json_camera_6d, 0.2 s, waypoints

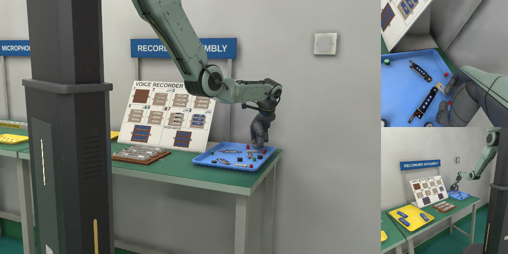R 271 91 1505, 0 100 -1, -4 1 100, 11, tips 22 35 129, 23 78 131, 8 52 89, -13 48 80. Base. Camera 399, 1 -98 -19
{"arm": {"position": [0.271, 0.091, 1.505], "rotation": [-0.999, -0.001, -0.040, -0.040, 0.009, 0.999], "gripper": 0.011, "thumb": [0.022, 0.035, 0.129], "index": [0.023, 0.078, 0.131], "middle": [0.008, 0.052, 0.089], "ring": [-0.013, 0.048, 0.080]}, "base": [0.000, 0.000, 0.000]}

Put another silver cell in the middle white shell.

{"arm": {"position": [0.271, 0.086, 1.510], "rotation": [-1.000, 0.000, -0.031, -0.031, -0.053, 0.998], "gripper": 0.011, "thumb": [0.022, 0.035, 0.129], "index": [0.023, 0.078, 0.131], "middle": [0.008, 0.052, 0.090], "ring": [-0.013, 0.048, 0.080]}, "base": [0.000, 0.000, 0.000]}
